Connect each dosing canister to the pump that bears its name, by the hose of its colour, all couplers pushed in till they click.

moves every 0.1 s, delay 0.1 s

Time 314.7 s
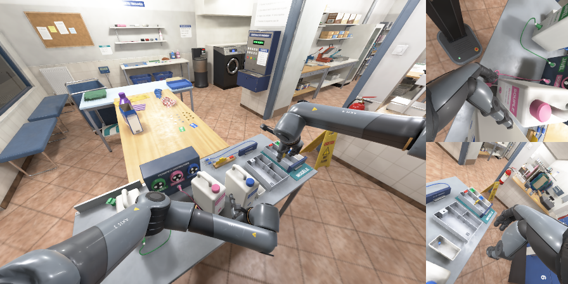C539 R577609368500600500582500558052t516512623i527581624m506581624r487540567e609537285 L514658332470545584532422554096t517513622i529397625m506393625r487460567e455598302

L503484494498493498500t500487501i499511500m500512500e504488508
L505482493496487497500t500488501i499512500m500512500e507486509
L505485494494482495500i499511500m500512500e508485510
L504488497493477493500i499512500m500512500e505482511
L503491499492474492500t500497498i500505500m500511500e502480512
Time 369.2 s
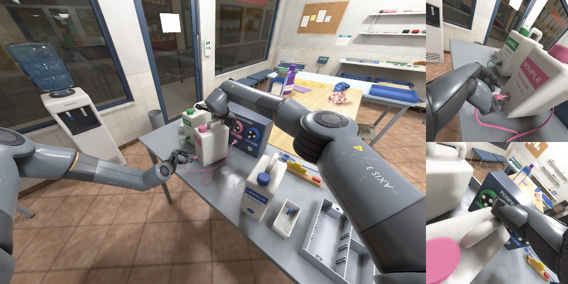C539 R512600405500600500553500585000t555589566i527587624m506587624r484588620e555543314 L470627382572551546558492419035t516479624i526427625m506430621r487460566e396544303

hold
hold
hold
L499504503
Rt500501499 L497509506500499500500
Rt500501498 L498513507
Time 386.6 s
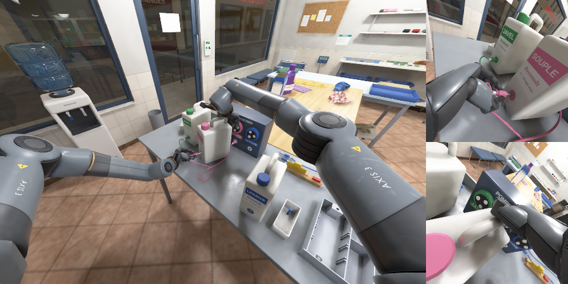C539 R517600409500600499554500584000t556590566i527580626m506588624r484588620e554544314 L472634393576552540551492414018t520469622i525437624m506432624r487460566e400552306

Lt500502502i500503500m500504500
Lt501491501i499505500m500510500
Li499515495m500510500
Lt501492500i499515494m500511499
Lt501493500m500512497
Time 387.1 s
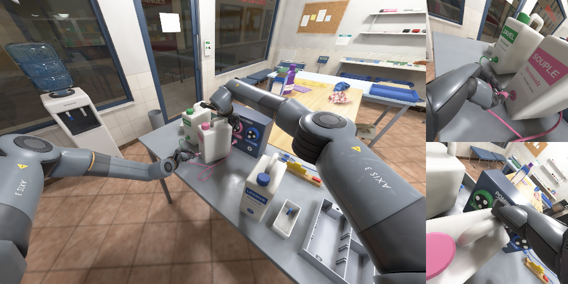C539 R517600409500600499554500584000t556589566i527581626m506588624r484589620e554544314 L472634393576552540551492414007t520465624i524443623m506440625r487460566e400552306

Lt502489499m500512496
Lt503482496m500513495
L499500499t503477493m500514493
L500500499t503474490m500515491
Lm500514491
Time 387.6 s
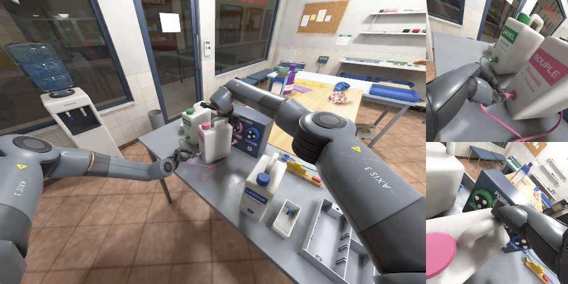C539 R517600409500600499555500584000t556589566i527581626m506588624r484589620e554544314 L471634393576551540550492414001t523464625i524447621m506446625r487460566e400552306

L499500499
hold
Lt496501499m500501498
Lt495505500i500498503m500496499
Lt494517500i501486504m500491499
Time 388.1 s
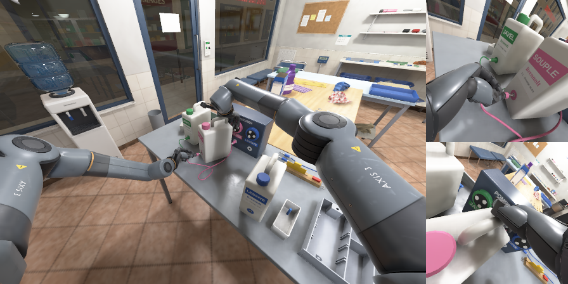C539 R517600409500600499555500584000t555590566i527582626m506588624r484589620e554544314 L471634393576551540550492414000t524461624i524447621m506445625r487460566e400552306

R492498497 Lt495517499m500491499
Lt496519498m500490500
R494497498 Lt499504500i501491500m500497501
Lt500496501i500496500m500501501
L500499499i500499500
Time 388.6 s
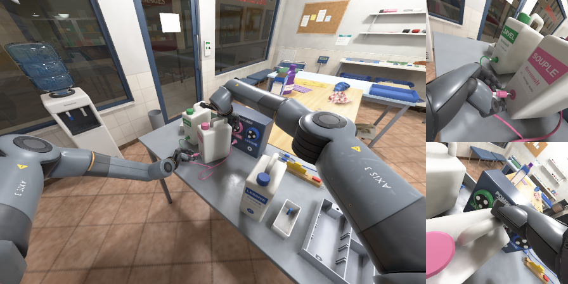C539 R517600409500600499554500584000t556589566i527581626m506588624r484589620e554544314 L471634393576552540551492414031t518480623i526431625m506434624r487460566e400552306

L500499499t501496500i500502500
R495497498
hold
hold
L499501501
L500502502
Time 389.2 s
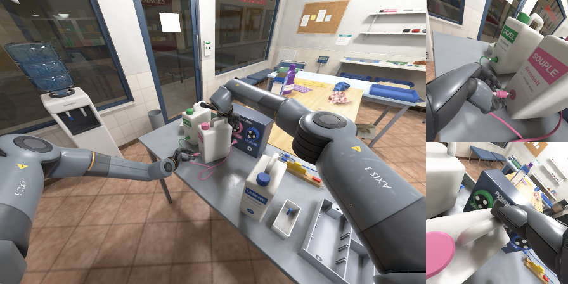C539 R517600409500600499554500584000t556589566i527581626m506588624r484589620e554544314 L472634393576552540551492414024t519474623i525431625m506436625r487460566e400552306

L500502501
hold
hold
Lt500501500
L498499498t501493501i500507500m500508500
R493498498 Lt502488500i499512498m500514496
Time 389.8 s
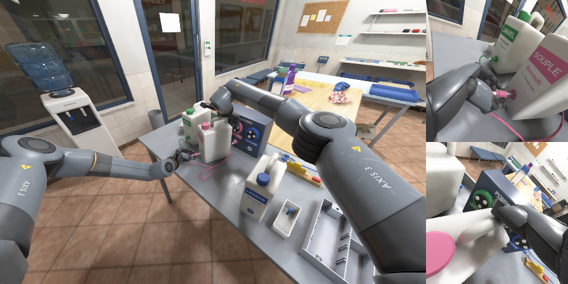C539 R517600409500600499554500584000t556589566i527581626m506588624r484589620e554544314 L472635393576552540551492414024t519474624i525432625m506436625r487460566e401553307

Li499513497m500514495
Lt501493500i499514496m500515491
Lt501489499i499513496m500515490
Lt502483497i499513496m500515490
Lt503475493i499514494m500514489
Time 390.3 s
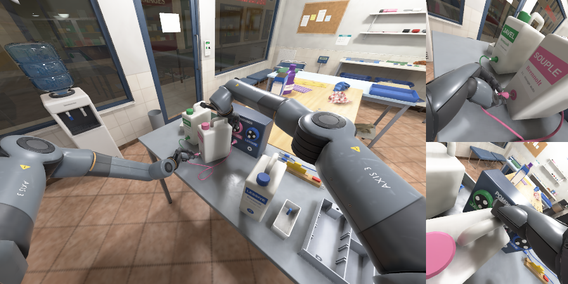C539 R517600409500600500554500584000t556590566i527581626m506588624r484589620e553544314 L472635393576552540550492414006t521471626i524445623m506451620r487460566e401553307

Lt504469490i499516493m500513490
Lt504468489i499516492
Lt504467488m500511491
hold
hold
R493500497 L498500502
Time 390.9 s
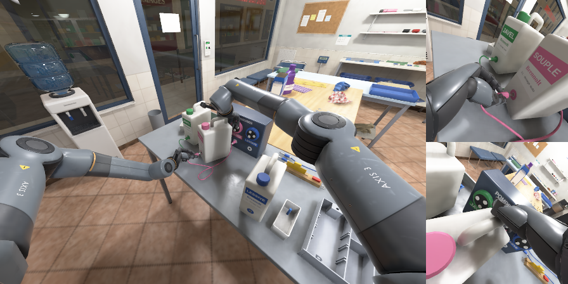C539 R517600409500600500554500584000t555590567i527581626m506588624r484588620e553544314 L472635393576551540550492414005t522469626i524445623m506451619r487460566e400553307

R493502497 L499501504
R492503497 L501501504
R491504496 L503501503500499500500
L506501503
R490505495 L507501503
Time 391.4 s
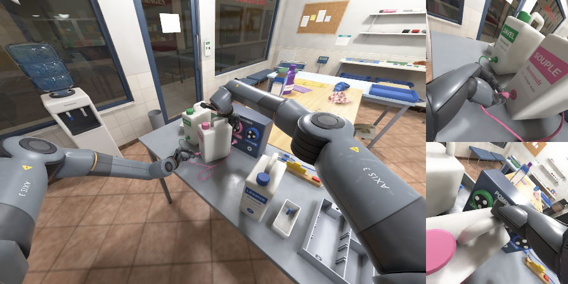C539 R517601409500600500555500583000t555590566i527583626m506588624r484589620e553544314 L472635395576551540550492414005t522469626i524445623m506451619r487460566e402554308

R488506494 L508501503
R487507494t500499501 L509501503
R485508494 L510501503
R483509493 L511501504
R482510493 L512501504
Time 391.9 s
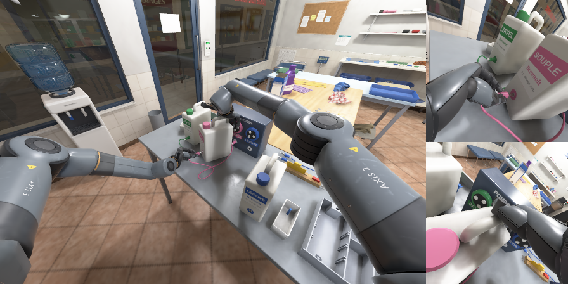C539 R517601410499600500557500582000t555590566i527587626m506588624r484588620e553544315 L473635396576551540551492414005t521469626i524444623m506451619r487460566e403554309

R481512493 L513502505t501489496m500501501
R481514492 L514502505t502484493
R480515492 L515501505t503479490
Lt504471487
R480515492 Lt505464485m500500502
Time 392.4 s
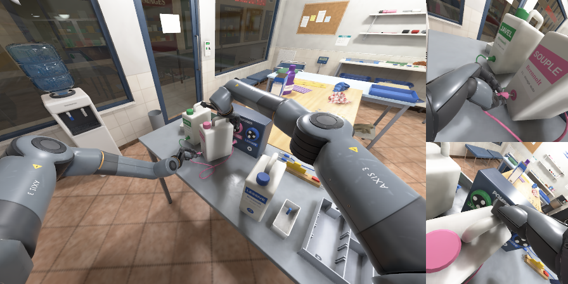C539 R517600410499600501558500581000t555590566i528590625m506588624r484589620e553544315 L475636397575552541551492415006t521471625i524446622m506451619r487460566e404555310

R483512493 L507499501t504467488
R485508495 L500498499
R488504497t500499502 L497498498
R492500498 L496498499
R493498498t500500499 L499498500
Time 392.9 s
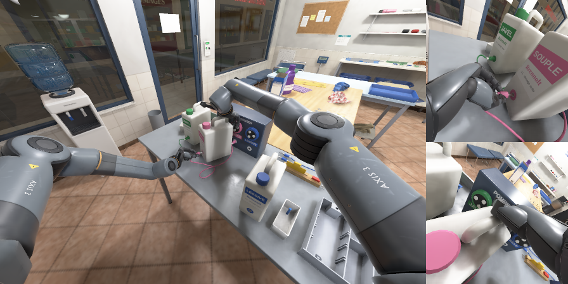C539 R517600409499600499556501583000t556589567i527588625m506588624r484589620e553544314 L473636396576552540551492414005t522468624i524443624m506449621r487460566e402554308

Rt500501498 L501498500
Rt499502498 Lm500503496
Lm500504495
R491498497i498483499 Lm500506494
R490501497t500499501 L503498501m500508494
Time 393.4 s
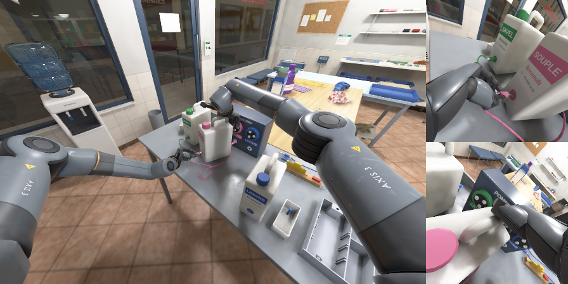C539 R517600409500600499555500583000t556590565i527586626m506588624r484589620e553544314 L473635395576552540551492414005t522467624i524443624m506448620r487460566e402553308

R489504496 L505498502m500511493
R488505495t500499502 L507498503m500512493
R486506494t500499502 L508498503
R484507494t500499502 L510499504
R484509493t499499502 L510500504
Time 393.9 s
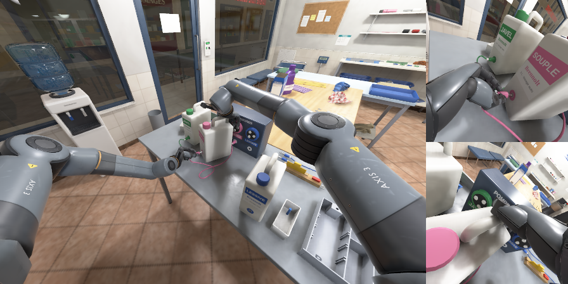C539 R517601409500600500556500583000t556589566i527587626m506588624r484589620e553544314 L474635396576552540551492414004t522467624i524443624m506450619r487460566e404554309

R484510492i498481499 L510499504
R482511492 L511499504
R480513492 L513499504m500501501
R479514491 L514499505m500502502
hold
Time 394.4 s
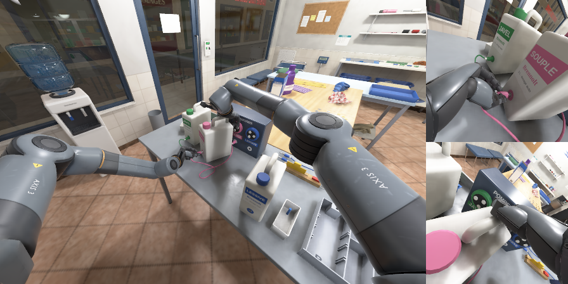C539 R517600410499600500558501581000t556589567i527589625m506588624r484589620e552544315 L476635397575552540551492415005t522467624i524443624m506450619r487460566e405554310

hold
L511498504
Lm500503500
R480517491
R479518491 L512497504
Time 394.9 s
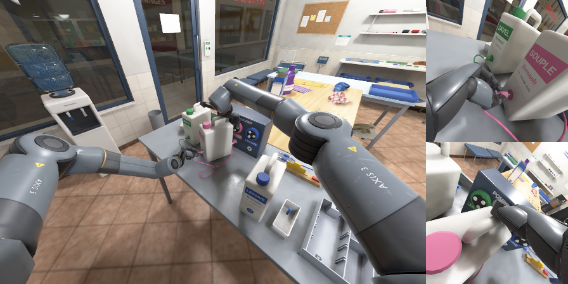C539 R517600409499600500559500581000t556589567i528591625m506588624r484589620e552544315 L476635398575552540551492415005t522467624i524443624m506450621r487460566e405554311

R478518490 L514497505
R476519490 L514497506
R475520489 L515497507
R475521489 L516497507
R478520490 L513498507
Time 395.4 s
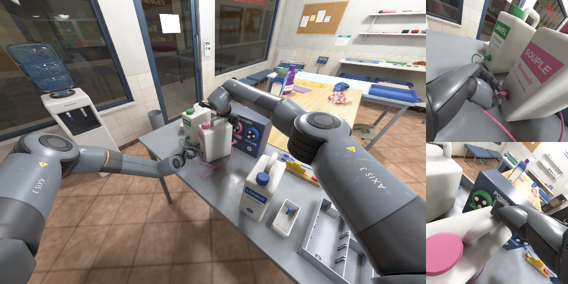C539 R515600409498600501559500581000t555589567i528592625m506588624r484589620e551544315 L478635399575552540551492415005t522467624i524443624m506449621r487460566e407554312

R477521490 L515498507
R476522489 L516498507
R476522489
Rt501500499 L515497506
R478524490 L515497506
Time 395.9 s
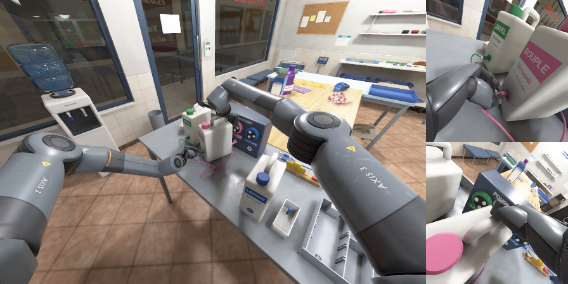C539 R515599409499600501560500580000t555589567i528594624m506588624r484589620e551544315 L479635399575552540551492415005t522467624i524443624m506449621r487460566e408555312

Rt500501498
hold
Rt499500501i498478501
Rt499499503
R476523489 L511497505
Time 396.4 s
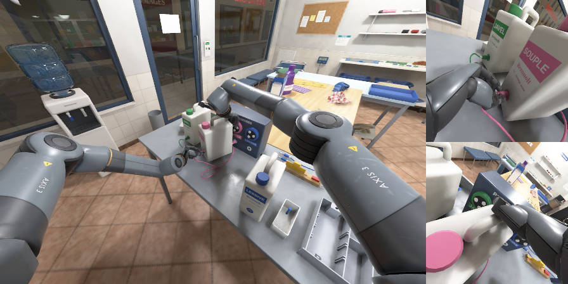C539 R515599409499600503559498581000t557589565i528596624m506588624r484589620e552544315 L480635400575552541552492415005t522467624i524442624m506449622r487460566e408555313

R478522490t499500502 L509497504
R484520492 L507497503
R490517495t498500502 L505498502
R493513497 L503498502
R495508499t498499502 L502499502
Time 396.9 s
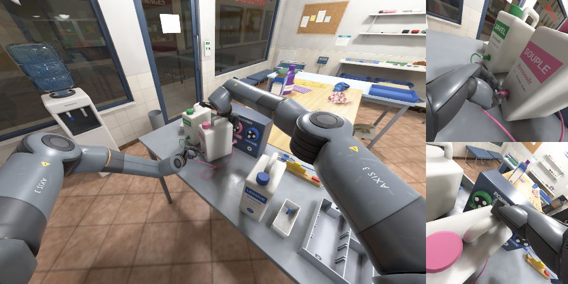C539 R516600409498600501558500582000t558589566i528594625m506588624r484589620e552544315 L479635399575552540551492414005t522467624i524442624m506449622r487460566e407554312

R497505499 L501499501
R497502498 L499499499
R495500497 L497500498
Rt499501499 L498500498
Rt499502497i498483499
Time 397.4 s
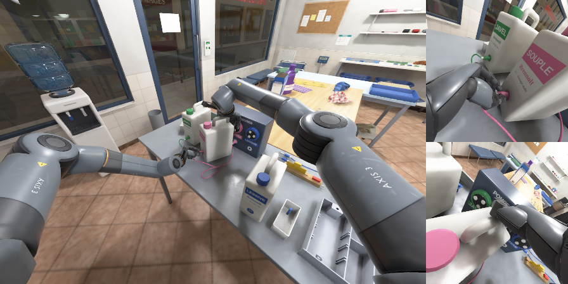C539 R518600409499600499555501583000t557588567i527588626m506588624r484589620e554544314 L478635398576552540551492414005t522467624i524442624m506449622r487460566e406554310

R493499498t500502496i498482499
hold
Rt500501500i498481499
Rt500499502
hold
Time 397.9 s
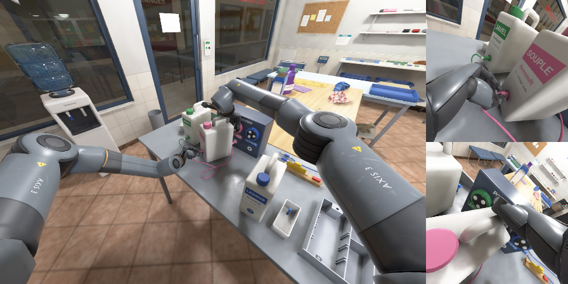C539 R518600409500600500555500584000t557590564i527585626m506588624r484589620e554544314 L478635398576552540551492414005t522467624i524442624m506449622r487460566e406554310

hold
R494498499 L498500499
R498498501t500500501 L497500498
R500498501 L496500498
R501498501 L495500498e499497499
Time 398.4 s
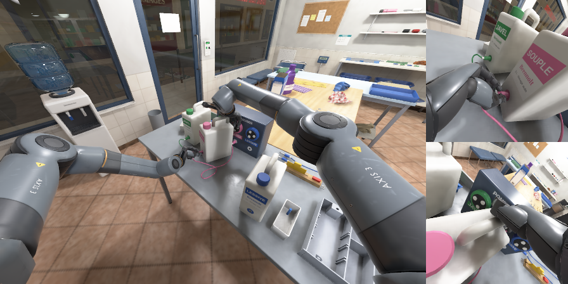C539 R519600410500600500554500584000t557589566i526578626m506586624r484589620e555544314 L478635397576552540551492414005t522467624i524442624m506449622r487460566e406554310

R501498500m500503500 L497500499
Rm500506500
Rm500508500
Rm500510500
Rm500512500 Lt499491497i500502498m500491502
Rm500513500 L499500499t495520499i501492500m500491500
Rm500514499 Lt495519499i501492500m500491499
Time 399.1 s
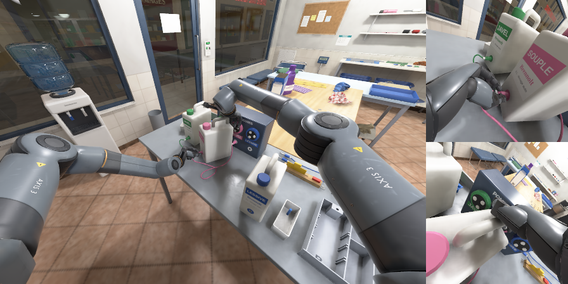C539 R520601410500600500553500585000t556589567i526575626m506587625r484589620e555544314 L477635397576551540551492414007t522466624i525440624m506445623r487460566e406554310

Lt496520498i501492499m500491499
Rm500513498 Lt499507499i501490500m500488502
Rm500512497 Lt500498500i501493500m500489503
Rm500511497 Lt500494501i500497501m500494502
Rm500511498 Lt501494501
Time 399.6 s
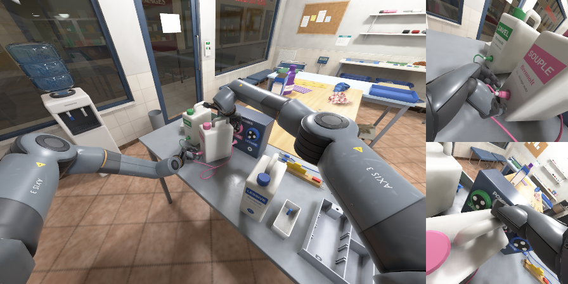C539 R520601410500600500554500584000t556589567i526577626m506587624r484589620e555544314 L477635397576551540551492414039t518484623i526427624m506429624r487460566e406554310

Rm500512500
Rm500512501
Rm500510501 Lt500499500
Rm500509501
Rm500509501
Rm500509501
hold
Rm500508499 L501501501
Rm500508498
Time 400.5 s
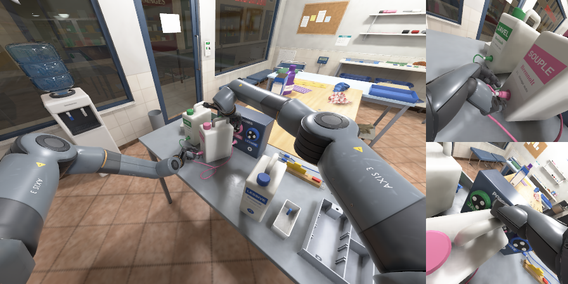C539 R520600410501600500554500584000t556589567i526577626m506588626r484589620e555544314 L477636397576551540551492414034t518479624i526428624m506428624r487460566e406554310

Rm500507497
Rm500508497
Rm500510497
Rm500512499
R502494501m500514501 L500496500
